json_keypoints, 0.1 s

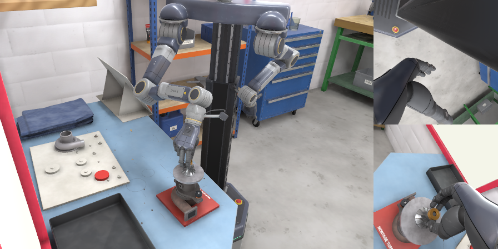R 530 22 201, 0 -1 -100, 99 -12 0, 25, tips 11 27 123, 24 66 125, 6 67 124, -10 43 56, -22 42 51. L -147 186 149, -91 39 -14, -2 29 96, 96, tips 15 12 123, 21 -106 124, 4 -106 125, -13 -107 122, -28 -104 102. Base. Camera 1377 268 869, -83 -25 -50, -31 95 3
{"right": {"points": [530.1, 22.3, 320.9, 507.9, 24.2, 200.8, 552.4, 19.1, 200.9], "thumb": [11.4, 26.7, 123.2], "index": [23.9, 66.2, 124.9], "middle": [6.4, 66.6, 124.0], "ring": [-10.4, 42.7, 55.9], "little": [-21.8, 41.6, 50.8]}, "left": {"points": [-37.6, 139.1, 165.8, -148.2, 202.6, 204.6, -145.5, 169.2, 93.6], "thumb": [15.1, 12.0, 123.1], "index": [21.1, -105.7, 124.2], "middle": [4.0, -106.2, 125.3], "ring": [-12.5, -106.9, 121.5], "little": [-28.1, -104.4, 102.2]}, "base": [0.0, 0.0, 0.000]}

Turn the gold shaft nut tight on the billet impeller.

{"right": {"points": [530.2, 20.9, 321.3, 508.0, 13.2, 201.4, 550.7, 27.8, 201.1], "thumb": [12.4, 25.8, 123.2], "index": [23.8, 65.5, 124.9], "ring": [-10.6, 42.6, 56.0], "little": [-21.1, 40.8, 51.6]}, "left": {"points": [-37.7, 138.6, 166.0, -148.2, 202.1, 204.9, -145.7, 168.7, 93.8]}}
